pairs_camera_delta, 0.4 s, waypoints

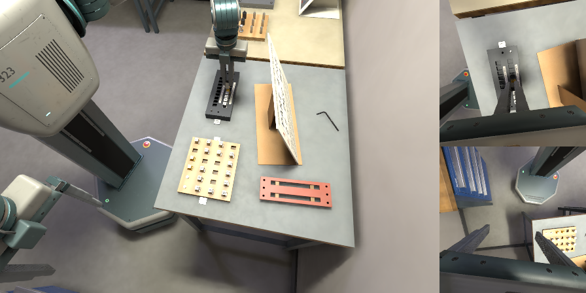R -294 173 452, 5 45 89, 44 -81 38, 128. L 29 -243 852, 5 46 89, 98 15 -14, 11. Base. Camera 1540, -5 -45 -89

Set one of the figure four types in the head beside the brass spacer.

R: position x=+0 y=+0 z=+0 | L: position x=+6 y=-7 z=+25 rotation rx=+0.4 ry=+0.1 rz=-0.1 grip=-4 | base forward=+0 left=+0 turn_left=+0.0
